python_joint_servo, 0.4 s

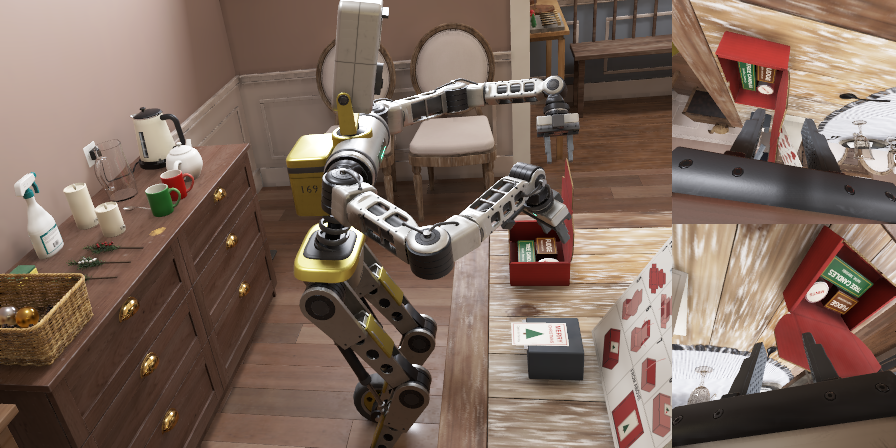R joints 79 47 -73 101 83 -70 12, 519 -136 198, 32 39 -86, -66 75 9, 44. L joints 86 45 -80 59 124 -84 -79, 561 235 218, 2 -67 -74, 100 -1 3, 44. Torso joints 377. Base. Camera 396 -1500 996, -25 85 -47, 97 20 -15
right.servo_j([1.380, 0.829, -1.277, 1.765, 1.456, -1.218, 0.210])
right.gripper.move(0.044)
left.servo_j([1.498, 0.791, -1.395, 1.031, 2.169, -1.458, -1.374])
left.gripper.move(0.044)
torso.move(0.377)
base.move(0.000, 0.000, 0.000)

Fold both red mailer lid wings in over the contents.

right.servo_j([1.312, 0.737, -1.141, 1.376, 1.831, -1.303, -0.759])
